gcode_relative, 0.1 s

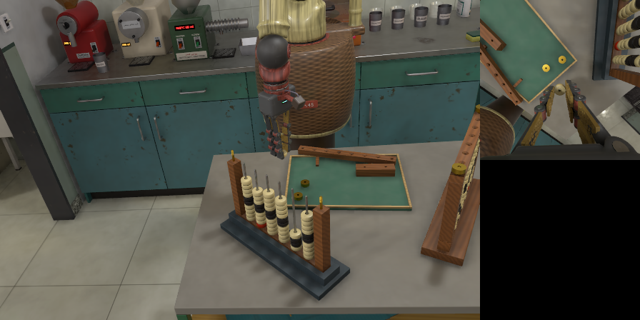R 539 -99 153, -1 0 -100, 69 -72 -1, 24. Base. Camera 1549 -79 781, -83 -12 -54, -6 99 -12

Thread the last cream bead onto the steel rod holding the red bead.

G91 G1 X16.2 Y-5.4 Z13.8 A0.0 B0.0 C0.0 S18.8
